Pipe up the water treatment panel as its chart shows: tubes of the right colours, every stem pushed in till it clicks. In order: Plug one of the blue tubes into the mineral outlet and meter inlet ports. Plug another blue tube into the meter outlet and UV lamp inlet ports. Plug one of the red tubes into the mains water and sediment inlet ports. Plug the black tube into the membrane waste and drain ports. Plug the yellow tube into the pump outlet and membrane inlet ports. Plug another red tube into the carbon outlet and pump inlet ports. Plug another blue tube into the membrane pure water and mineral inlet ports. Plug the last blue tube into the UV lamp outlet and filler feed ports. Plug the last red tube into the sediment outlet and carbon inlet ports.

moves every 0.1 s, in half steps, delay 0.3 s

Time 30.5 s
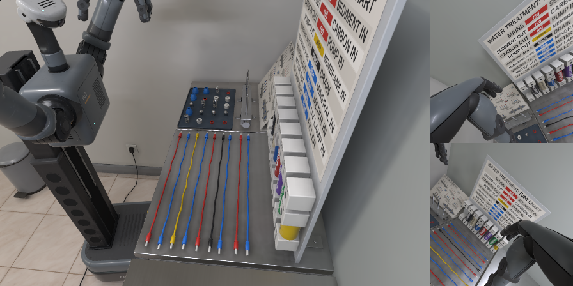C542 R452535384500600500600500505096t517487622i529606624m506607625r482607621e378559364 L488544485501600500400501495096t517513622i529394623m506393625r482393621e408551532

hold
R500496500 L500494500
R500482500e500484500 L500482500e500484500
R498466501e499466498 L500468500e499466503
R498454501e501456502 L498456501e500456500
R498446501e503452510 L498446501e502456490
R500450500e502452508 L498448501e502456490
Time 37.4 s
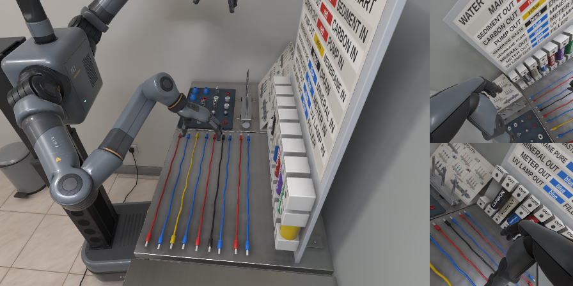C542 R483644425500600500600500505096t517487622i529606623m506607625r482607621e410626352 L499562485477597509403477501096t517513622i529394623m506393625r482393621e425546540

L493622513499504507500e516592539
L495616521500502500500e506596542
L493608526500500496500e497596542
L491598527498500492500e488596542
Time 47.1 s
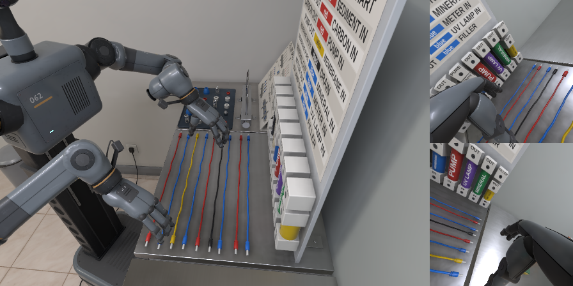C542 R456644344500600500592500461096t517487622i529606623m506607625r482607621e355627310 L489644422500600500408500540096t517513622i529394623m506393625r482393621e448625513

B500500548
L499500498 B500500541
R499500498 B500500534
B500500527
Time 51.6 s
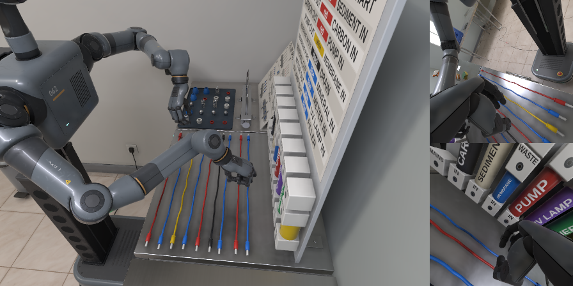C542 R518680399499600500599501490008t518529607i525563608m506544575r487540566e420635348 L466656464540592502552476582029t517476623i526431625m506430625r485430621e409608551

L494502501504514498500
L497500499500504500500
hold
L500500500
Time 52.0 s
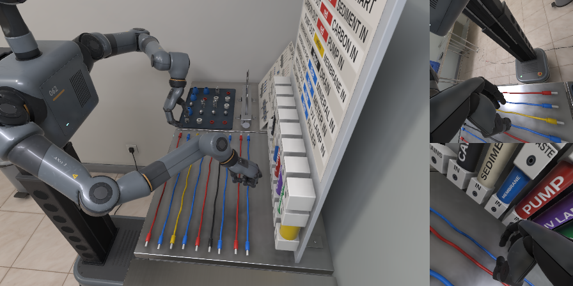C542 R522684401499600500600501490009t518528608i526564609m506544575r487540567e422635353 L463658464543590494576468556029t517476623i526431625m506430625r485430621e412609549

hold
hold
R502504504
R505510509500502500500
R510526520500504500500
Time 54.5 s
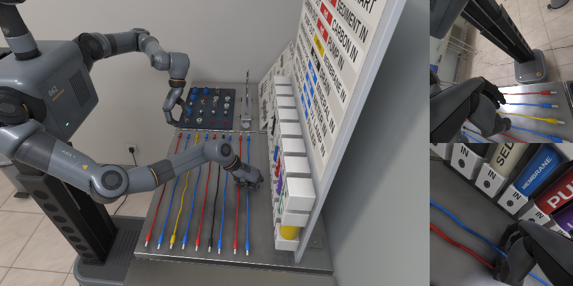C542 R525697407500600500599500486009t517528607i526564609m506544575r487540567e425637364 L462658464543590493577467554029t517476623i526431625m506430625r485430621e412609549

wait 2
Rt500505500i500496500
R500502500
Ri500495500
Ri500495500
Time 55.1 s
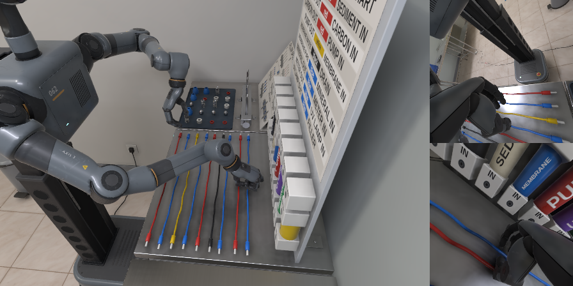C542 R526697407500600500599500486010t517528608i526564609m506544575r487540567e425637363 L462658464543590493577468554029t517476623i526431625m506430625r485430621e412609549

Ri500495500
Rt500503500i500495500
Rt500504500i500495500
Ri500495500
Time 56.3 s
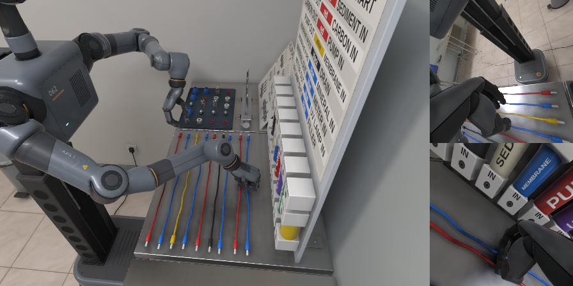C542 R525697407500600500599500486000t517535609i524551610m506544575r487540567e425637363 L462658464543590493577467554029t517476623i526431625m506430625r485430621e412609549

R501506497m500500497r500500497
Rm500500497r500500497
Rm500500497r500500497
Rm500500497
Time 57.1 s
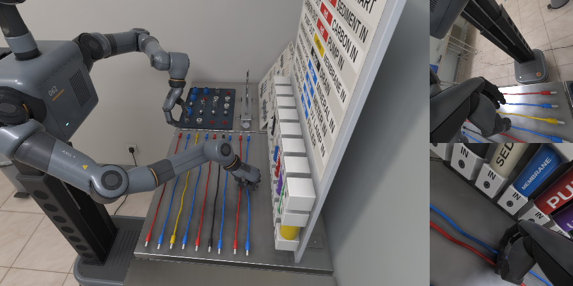C542 R526697407500600500599500486000t517535608i524551609m506544567r487541559e425637363 L462658464543590493577467554029t517476623i526431625m506430625r485430621e412609549

R500452500500502496500
R497424504499502494500r500501499
R494404505499502489500
R495390507497504486500e506480472
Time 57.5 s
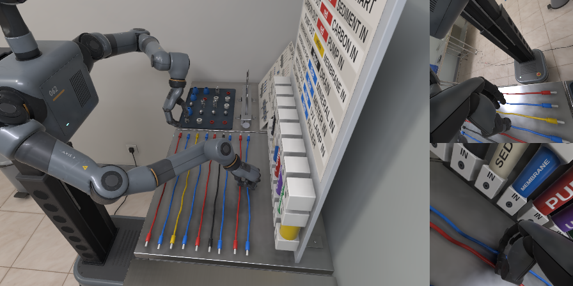C542 R526695407500600500599500486000t517535608i524551609m506544564r487542557e424637363 L462658464542590493577468554029t517476623i526431625m506430625r485430621e412609549

R495384507497504486500e510476477
R494382510497504486500e512476485
R492384511496504484500e512474489
R492382511496504484500e515472494
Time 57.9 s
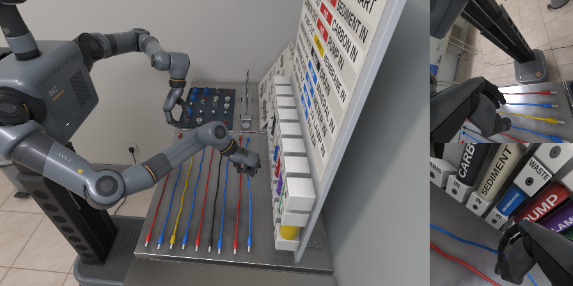C542 R525675408508600499598492484000t517535608i524551609m506545563r486543556e425634357 L462658464543590493577468554029t517476623i526431625m506430625r485430621e412609549

R484386513498506483500e514474497
R469392518497506481500
R449406524495504478500
R428420531494504476500
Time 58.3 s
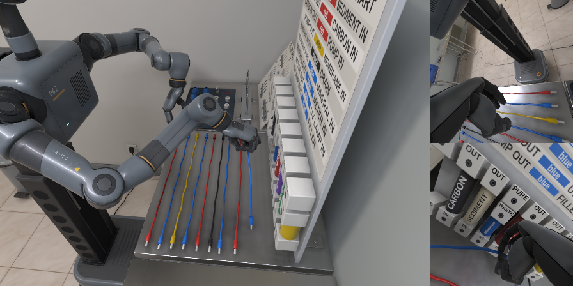C542 R524650410520598496596479481000t517535608i524551609m506545563r486543556e427628354 L462658464543590493577468554029t517476623i526431625m506430625r485430621e412609549

R410438535492506477500
R398462537493506479500e496508502
R391480537494504480500e495512503
R387492534495504482500e492518511
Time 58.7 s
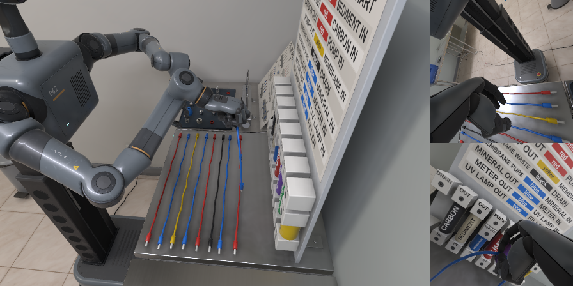C542 R514628415536593492590463479000t517536608i524551609m506545563r486543556e428626353 L462658464542590493577468554029t517476623i526431625m506430625r485430621e412609549

R389502533495504487500e495520521
R399508532496504488500e493528531
R417514527496504493500e469566552
R439520521498504496500e449582558
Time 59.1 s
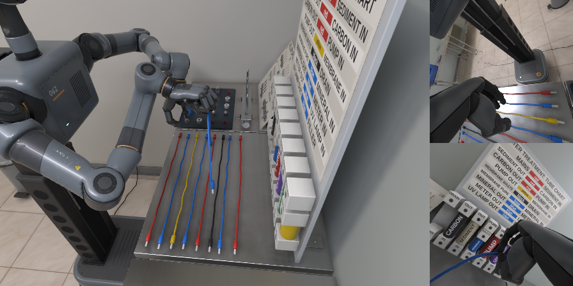C542 R491622423551585487582448478000t517536608i524551609m506545563r486543556e427629354 L462658464542590493577468554029t517476623i526431625m506430625r485430621e412609549

R457530513498504501500e448568543
R473536505498504501500e454550524 L500502496
R485540497e455542510 L499508489
R493542490500502500500e454536499 L498514483
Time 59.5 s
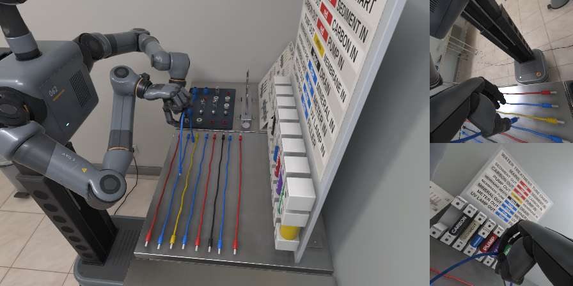C542 R472624429556581484578442477000t517536608i524551609m506545563r486543556e421641363 L462658464543590493577468554029t517476623i526431625m506430625r485430621e412609549

R497540481500504500500e452534491 L497518477
R497534468500504500500e449530484 L497520472
R496528457500504500500e445530477 L497522472
R495524451500506500500e442526476 L497522472
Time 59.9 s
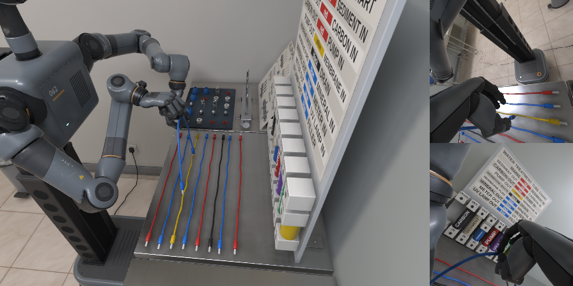C542 R468633428555581483578442475000t517536608i524551609m506545563r486543556e410651365 L462659462542590493577468554029t517476623i526431625m506430625r485430621e413611548

R495522451500506500500e443522478 L497520472
R496518457500504500500e443520482 L496518475
R496514466e453516488 L496516479
R497508481500502500500 L499508489502500499500
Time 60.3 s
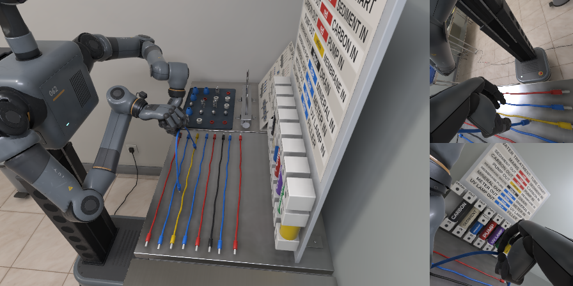C542 R467639420555582481577442472000t517536608i524551609m506545563r486543556e398658361 L462664456542590493577468554029t517476623i526431625m506430625r485430621e416616545

R499504494 L500504496
R501502497
hold
hold
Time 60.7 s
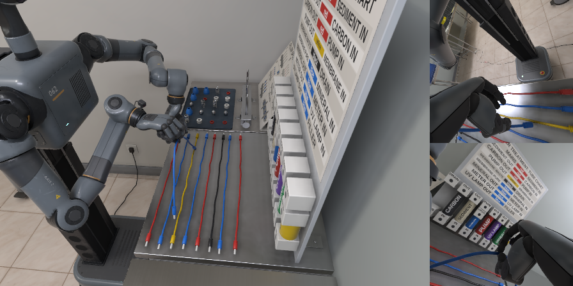C542 R466642412554582480576442471000t517536608i524551609m506545563r486543556e389661358 L461667451543590494577467554029t517476623i526431625m506430625r485430621e419619542

hold
hold
hold
hold
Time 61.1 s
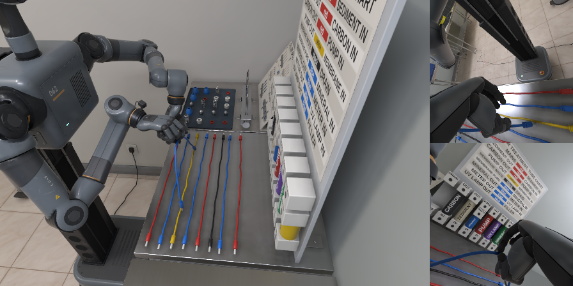C542 R467643412554582480576442471000t517536608i524551609m506545563r486543556e389661358 L461668451543590494577467554029t517476623i526431625m506430625r485430621e419619542

hold
L504506503
L510518506499502498500
L521542514495504496500
L531560520495506494500
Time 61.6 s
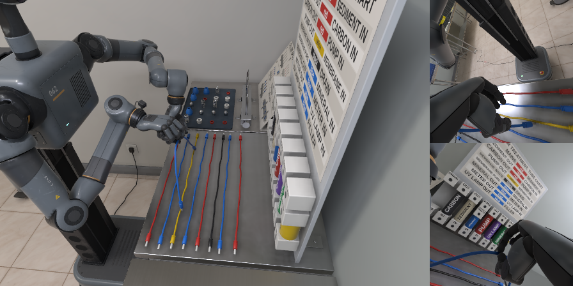C542 R467643412554582480576442471000t517536608i524551609m506545563r486543556e389661358 L461668451543590494577467554029t517476623i526431625m506430625r485430621e419619542

L532562517496504493500
L531554511497502495500
L522544504498502496500
L517534498
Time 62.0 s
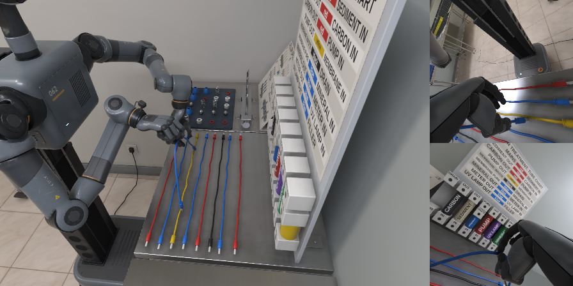C542 R467643412554582480576442471000t517536608i524551609m506545563r486543556e389661358 L466676454545589491578466553029t517476623i526431625m506430625r485430621e417622542

L512522496
L506510499
hold
hold
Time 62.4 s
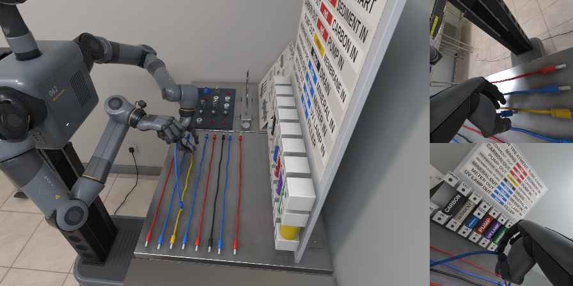C542 R467643412554582480576442471000t517536608i524551609m506545563r486543556e389661358 L471686455547588489578465552029t517476623i526431625m506430625r485430621e416625540

hold
Lt500495500i499506500m500505500r501506500
Lt500489500i499511500m500511500r501511500
Lt500489500i499511500m500511500r501511500
Lt501493498i500504498m500502499r501506500
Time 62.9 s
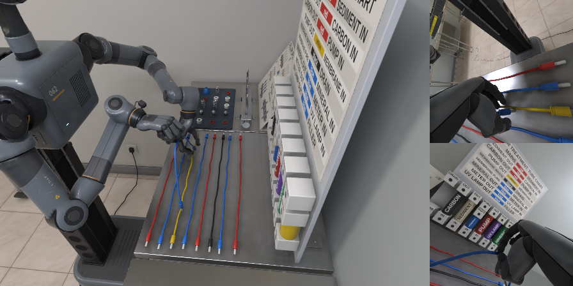C542 R467643412554582480576442471000t517536608i524551609m506545563r486543556e389661358 L472688455547588489578465552029t517476623i526431625m506430625r485430621e417626540

Lt500501500i500502500m500502500
Lt501493498i500506499m500504499r501506500
Lt502482494i499513496m500507498
Lt503474490i499515494m500508497
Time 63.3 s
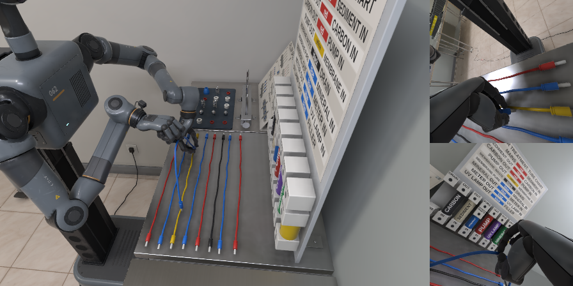C542 R467643412554582480576442471000t517536608i524551609m506545563r486543556e389661358 L472688455547588489578465552009t517466623i525441625m506440625r486441621e417626540

Lt503477491m500507497
Lt503481493i499512495
Lt503486495i499510496m500506497r500501500
Lt503488496i499508497
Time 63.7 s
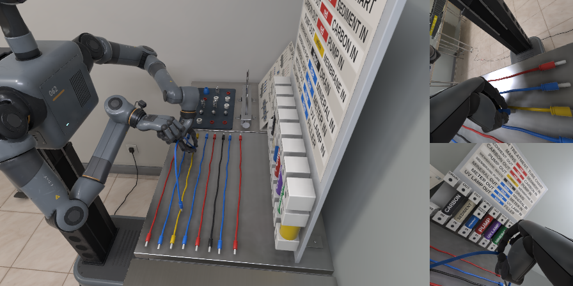C542 R467643412554582480576442471000t517536608i524551609m506545563r486543556e389661358 L472688455547588489578465552005t516464623i524444624m506441624r487447621e417626540

Lt502489497i499507498m500505498
Lt502490497
Lt502491497i500506498
Lt502491497m500504498
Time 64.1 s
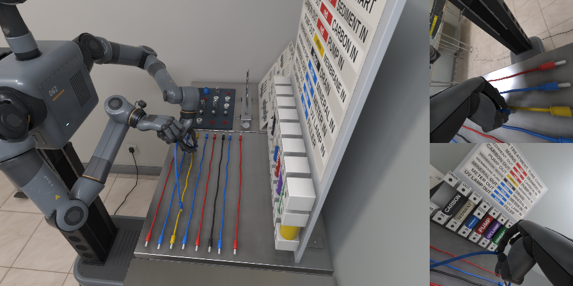C542 R467643412554582480576442471000t517536608i524551609m506545563r486543556e389661358 L472688455547588489578465552005t517464623i524444624m506441624r487448621e417626540

Lt501496499i500503499m500502499
Lt500499500i500500501m500499500
Lt500501500i500499500r500499500
Lt500501500i500498500m500498500r500498500
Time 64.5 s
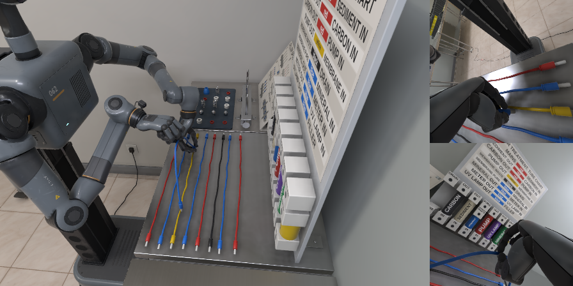C542 R467643412554582480576442471000t517536608i524551609m506545563r486543556e389661358 L472688455547588489578465552006t517465623i524444625m506442625r487448621e417626540

Lt500502500m500498500r500497500
Lt500502500i500497500m500497500r500496500
Lt500505500i501493500m500495500r499492500
Lm500496500r499492499
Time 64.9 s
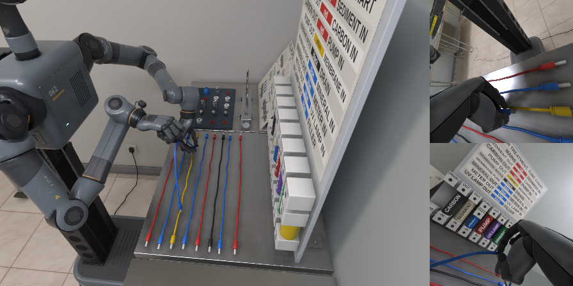C542 R467643412554582480576442471000t517536608i524551609m506545563r486543556e389661358 L472688455547588489578465552009t516467623i524442625m506440625r487447621e417626540

Lm500498500r499491500
hold
Lr500497500
hold
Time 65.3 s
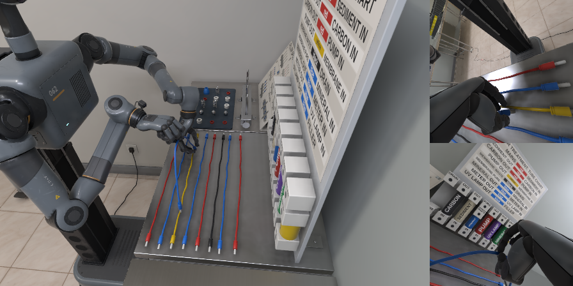C542 R467643412554582480576442471000t517536608i524551609m506545563r486543556e389661358 L472688455547588489578465552019t516471623i525436625m506435625r486440621e417626540

L501502497
L503502496
L503502496502500499500
L503502496
L501502497
